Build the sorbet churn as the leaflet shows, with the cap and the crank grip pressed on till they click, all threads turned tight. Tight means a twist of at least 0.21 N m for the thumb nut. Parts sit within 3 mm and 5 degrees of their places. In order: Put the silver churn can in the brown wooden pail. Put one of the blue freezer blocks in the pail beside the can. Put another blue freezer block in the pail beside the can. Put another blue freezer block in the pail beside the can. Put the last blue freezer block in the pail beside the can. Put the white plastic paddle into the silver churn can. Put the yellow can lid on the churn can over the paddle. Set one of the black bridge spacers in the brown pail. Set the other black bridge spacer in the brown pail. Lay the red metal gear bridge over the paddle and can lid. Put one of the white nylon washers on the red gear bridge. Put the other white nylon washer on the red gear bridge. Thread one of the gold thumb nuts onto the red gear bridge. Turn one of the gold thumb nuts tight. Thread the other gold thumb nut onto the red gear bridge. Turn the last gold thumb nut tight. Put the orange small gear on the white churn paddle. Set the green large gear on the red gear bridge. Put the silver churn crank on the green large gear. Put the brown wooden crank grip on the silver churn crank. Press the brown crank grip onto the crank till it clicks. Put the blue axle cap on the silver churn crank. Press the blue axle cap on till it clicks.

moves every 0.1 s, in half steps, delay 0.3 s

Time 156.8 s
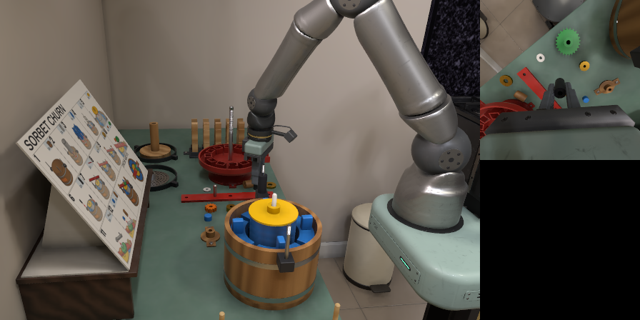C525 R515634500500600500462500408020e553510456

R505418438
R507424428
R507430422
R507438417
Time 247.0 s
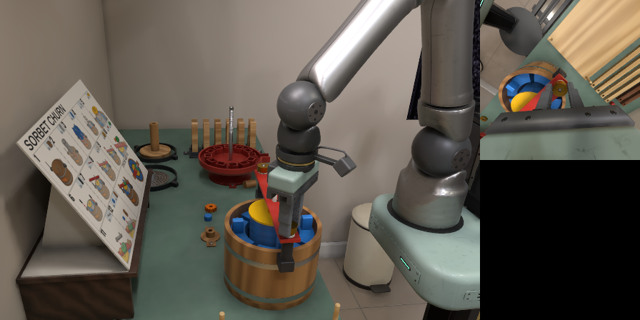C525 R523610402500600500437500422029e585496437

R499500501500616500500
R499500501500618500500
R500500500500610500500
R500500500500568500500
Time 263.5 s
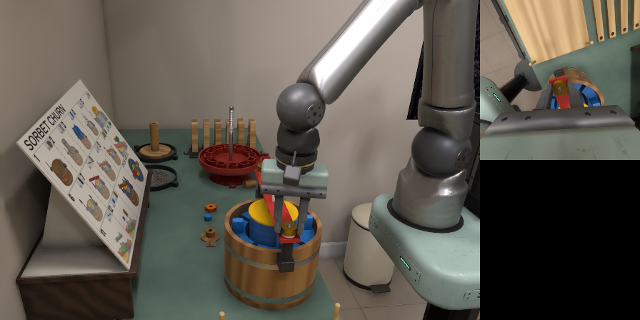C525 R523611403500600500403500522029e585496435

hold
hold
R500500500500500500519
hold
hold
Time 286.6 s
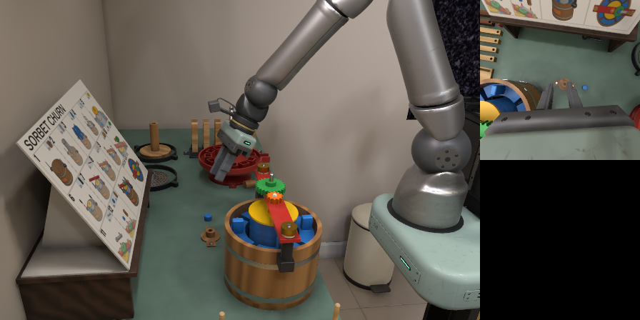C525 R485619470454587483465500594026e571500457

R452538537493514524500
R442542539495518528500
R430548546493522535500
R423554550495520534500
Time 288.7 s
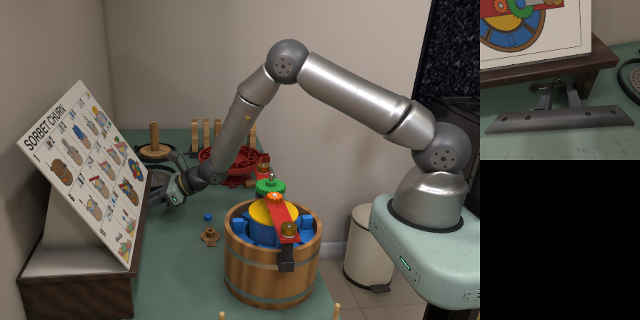C525 R431655494412547499499500600026e526550477

hold
hold
R501500501500500500474
hold
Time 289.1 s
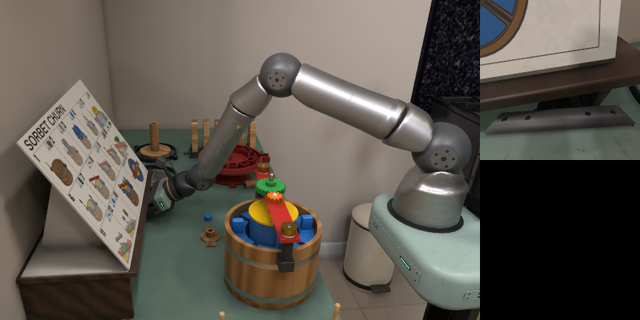C525 R424659494412547499499500600026e523556477

hold
hold
hold
hold
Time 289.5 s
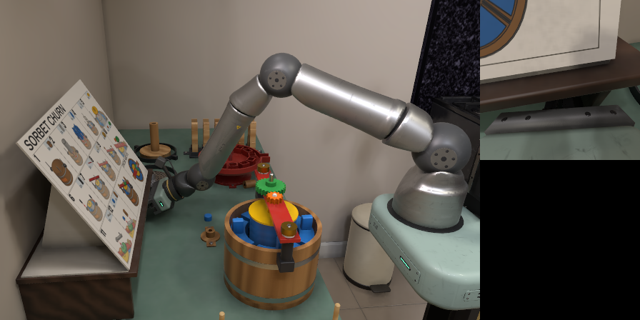C525 R424659494412547499499500600007e523556477

R516492498
R533484501
R545482505
R557490508
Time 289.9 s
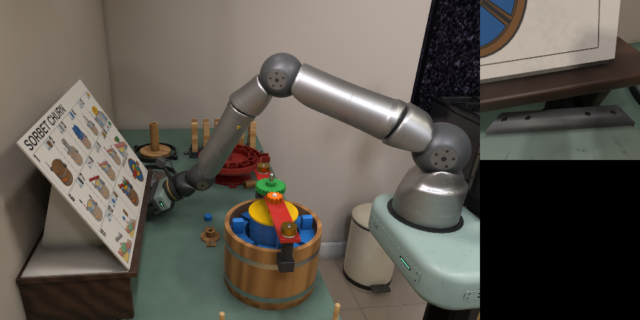C525 R424659494412547499499500600007e523556477

R569496512
R579498516
R582500516
R579500516
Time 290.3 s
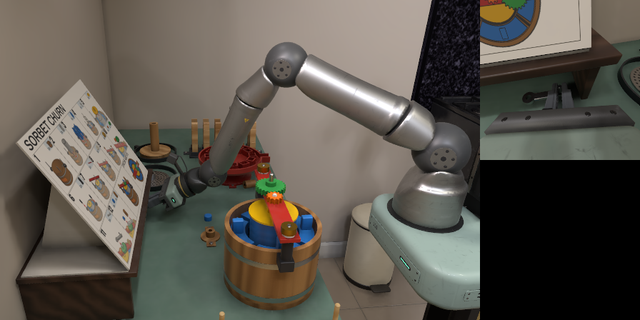C525 R434656495412547499499500600007e526549477

R568504514
R550508510
R528514505
R513518501
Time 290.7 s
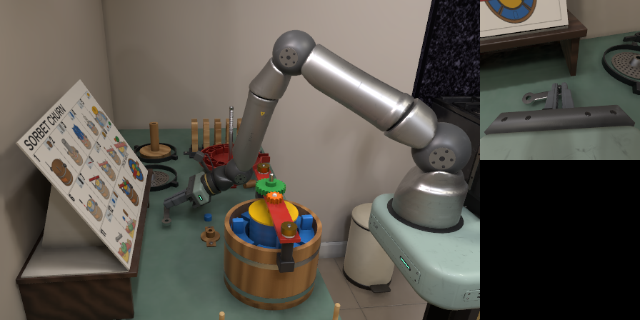C525 R452656499412547499499500600007e530544481

R504512501
R501502501
hold
hold
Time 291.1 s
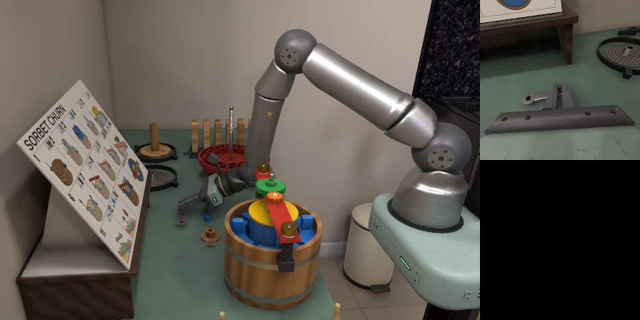C525 R459658500412547499499500600007e531544483

R500502500500500500529
hold
hold
hold
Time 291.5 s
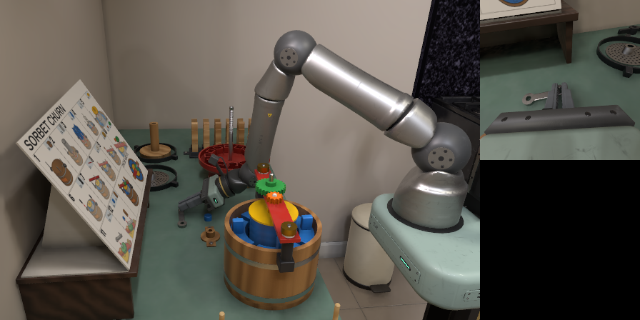C525 R459659500412547499499500600007e531544484

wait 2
R500478500
R500456500501498499500
R500446497503486491500
R500448492506472483500
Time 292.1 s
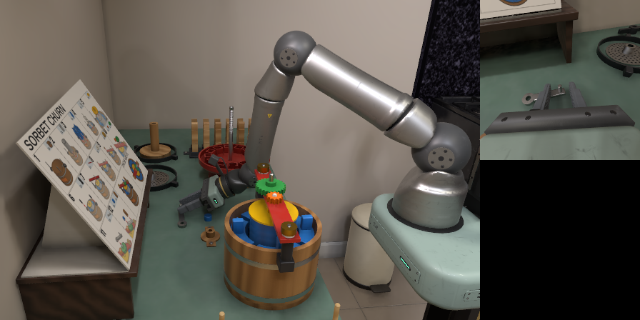C525 R459658500412547499499500600036e531545484

R504454490507460476500
R506462489508452472500e531462503
R507468490510450470500e517474489
R507470487510450470500e503486477
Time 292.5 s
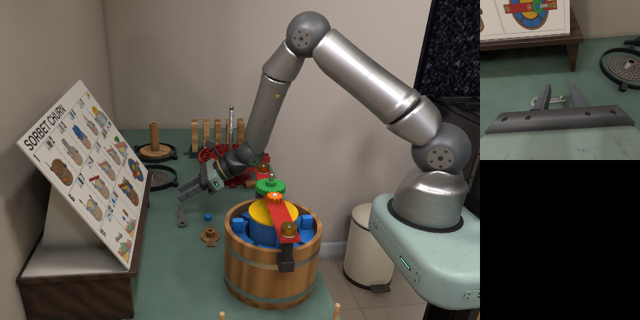C525 R460647499417555488484498599036e537534483

R507464484513450470500
R506458480518448470500
R504460476521448473500
R501466473524448476500
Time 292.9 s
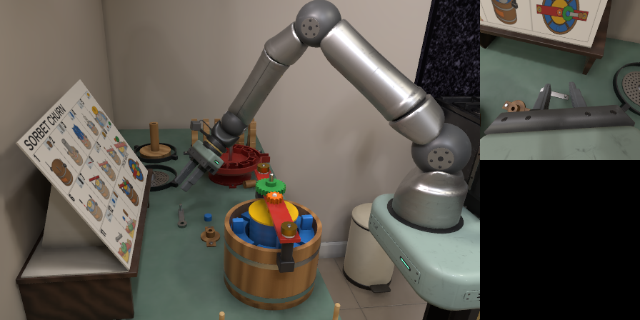C525 R461639497440572465448498586036e542528481

R500484475527446479500
R500502477527446481500
R501518487530448487500
R501524496532448493500
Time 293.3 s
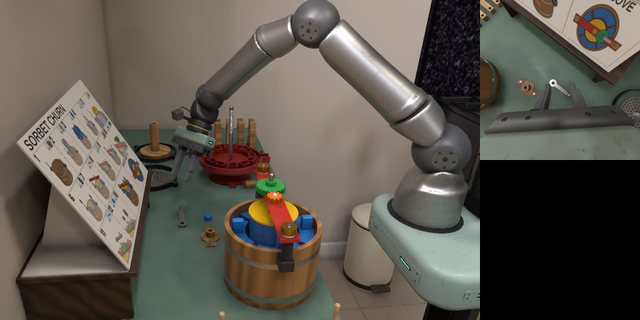C525 R461631491471588462419499558036e538527471

R503530500533448496500
R503534503533450496500
R501536504533452496500
R500538506530454496500
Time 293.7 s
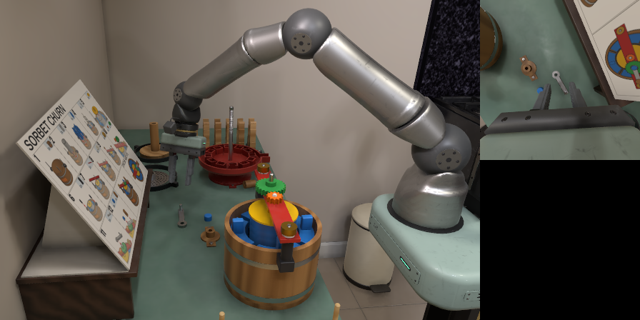C525 R461635489492597477402497520036e533531463

R501538504518468498500
R501536501508488500500
R501524501503498500500
hold
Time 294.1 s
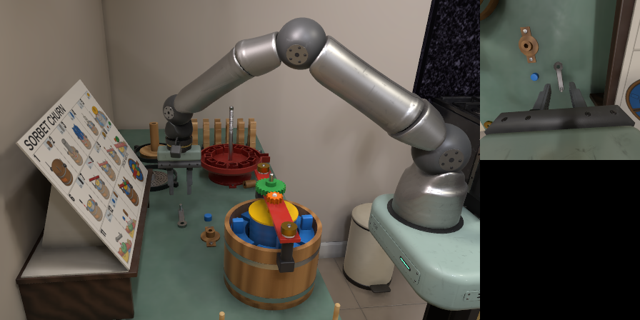C525 R462643490500600498401500484036e529535455

R500500500
hold
R500502500
R500518500
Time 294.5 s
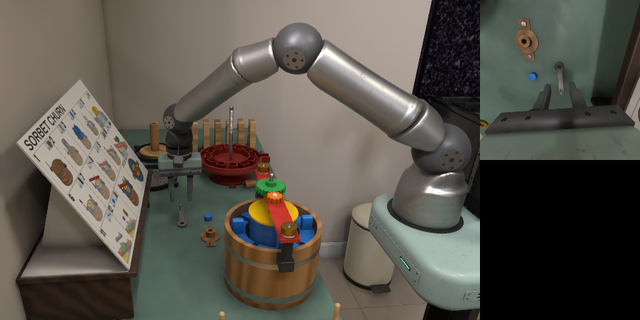C525 R462647491500600500402500482036e528538454

R500538500500502500500
R500554500
R500562503
R500554503
R500538500
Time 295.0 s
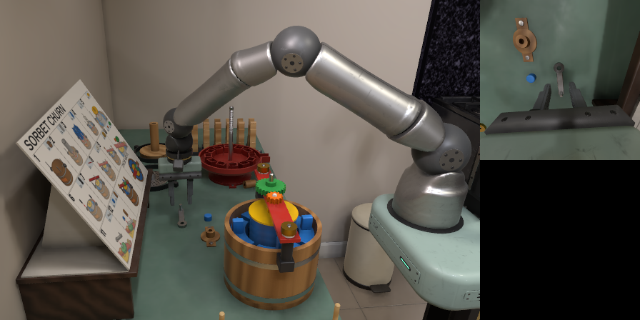C525 R462651490500600500402500482036e526540455

R499518499
R500506500
hold
R500500500500500500464
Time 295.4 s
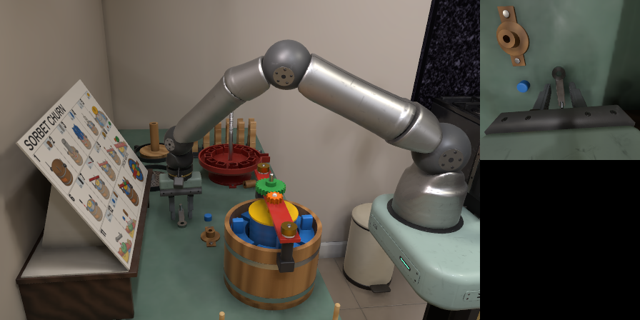C525 R462662491500600500402500483036e523547456

hold
hold
hold
hold
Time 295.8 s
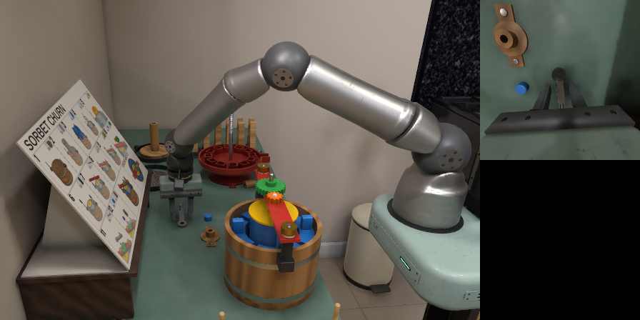C525 R462663491500600500402500483032e523547456

hold
R500478500
R503452497
R513428490
R525416483
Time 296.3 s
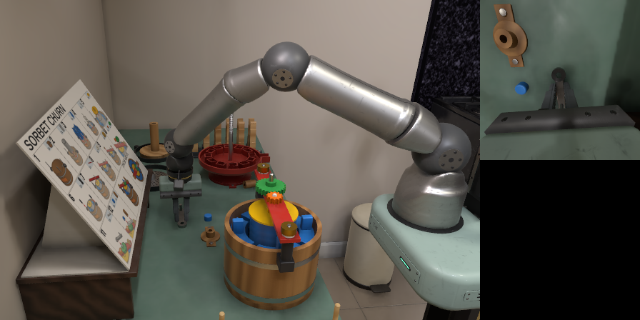C525 R462663491500600500402500483015e523547456

R538412476500502500500
R548416466
R556420460
R561424459500502497500
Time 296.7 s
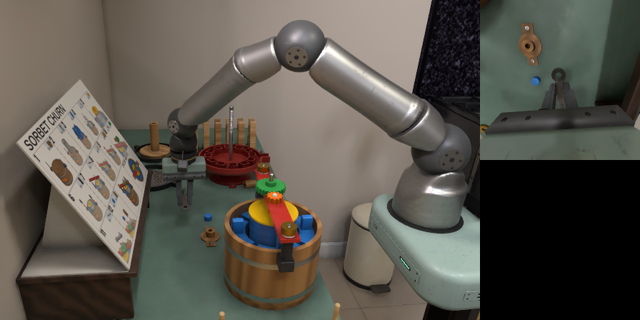C525 R466647488500600500402500483015e528536453

R563428456500504497500
R563432453
R566434453500502500500
R569436453
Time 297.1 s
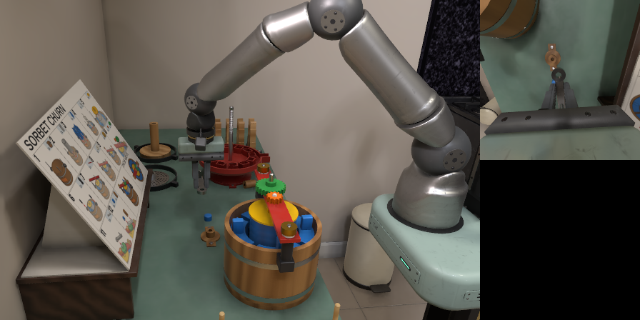C525 R478629479500600500401500484015e542519447

R569438450499502499500
R569438450
R569438450501502499500
R570440451501502499500
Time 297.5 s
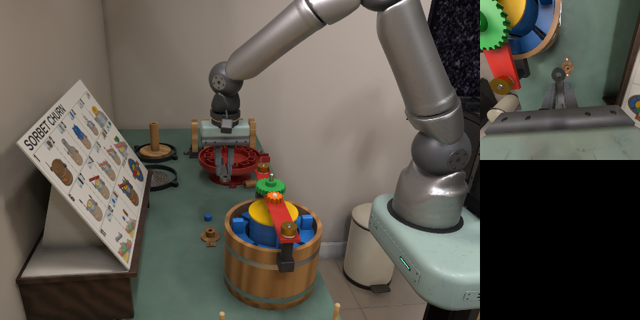C525 R493614468499600500401499486015e560506441

R568444452499502499500
R562454457
R544478470
R523502483
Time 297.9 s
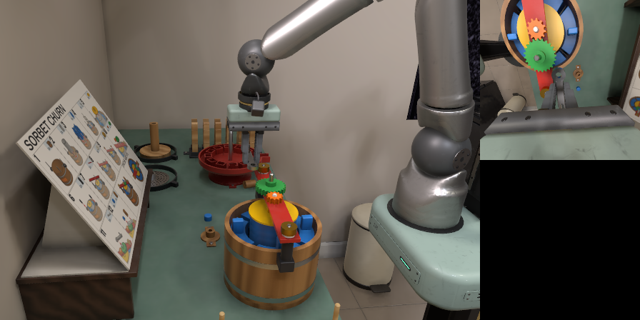C525 R509601457500600500401500487015e582496442

R507508493
hold
hold
hold
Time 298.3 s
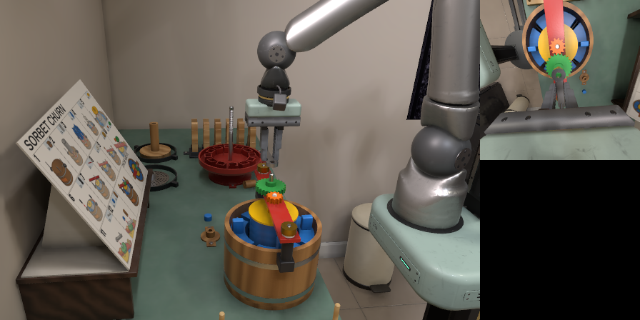C525 R517598452500600500401500488015e595493446

R500514500
R499526501500502500500
R497524500
R500516500
R500516500
